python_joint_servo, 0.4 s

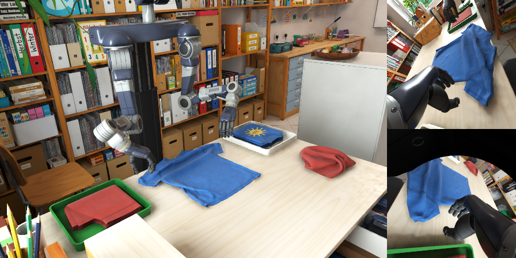R joints 23 14 24 92 34 -116 -101, 373 -320 104, 2 3 -100, 39 92 3, 36, tips 15 21 124, 21 72 125, 4 72 125, -13 73 121, -28 75 109. L joints 11 -1 8 106 40 -98 -78, 373 180 104, 1 -3 -100, -40 92 -4, 36, tips 15 -21 124, 21 -72 125, 4 -72 125, -13 -73 122, -28 -75 109. Torso joints 631. Base. Camera 1319 -866 717, -69 61 -38, 67 74 -5
right.servo_j([0.408, 0.238, 0.413, 1.605, 0.602, -2.022, -1.755])
right.gripper.move(0.036)
right.move_thumb(0.015, 0.021, 0.124)
right.move_index(0.021, 0.072, 0.125)
right.move_middle(0.004, 0.072, 0.125)
right.move_ring(-0.013, 0.073, 0.121)
right.move_little(-0.028, 0.075, 0.109)
left.servo_j([0.197, -0.026, 0.140, 1.858, 0.697, -1.715, -1.353])
left.gripper.move(0.036)
left.move_thumb(0.015, -0.021, 0.124)
left.move_index(0.021, -0.072, 0.125)
left.move_middle(0.004, -0.072, 0.125)
left.move_ring(-0.013, -0.073, 0.122)
left.move_little(-0.028, -0.075, 0.109)
torso.move(0.631)
base.move(0.000, 0.000, 0.000)

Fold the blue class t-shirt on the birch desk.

right.servo_j([0.410, 0.224, 0.417, 1.630, 0.611, -2.032, -1.757])
right.move_middle(0.004, 0.073, 0.125)
right.move_ring(-0.012, 0.072, 0.122)
left.servo_j([0.201, -0.043, 0.145, 1.881, 0.703, -1.720, -1.358])
left.move_middle(0.004, -0.073, 0.125)
left.move_ring(-0.013, -0.072, 0.122)
left.move_little(-0.028, -0.074, 0.109)
base.move(0.074, -0.028, 0.001)
